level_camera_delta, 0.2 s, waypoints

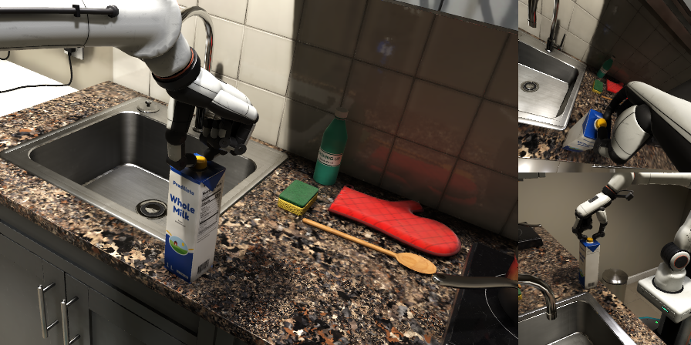R -32 421 707, 0 100 1, 72 -1 70, 10, tips 25 44 156, 26 85 156, 9 64 89, -15 61 79, -31 60 72. Camera 1560, 8 51 86, 99 -15 0

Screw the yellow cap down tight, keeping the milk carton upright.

R499502500500500500504t500496500i499503500m500499501r500501500l501500500
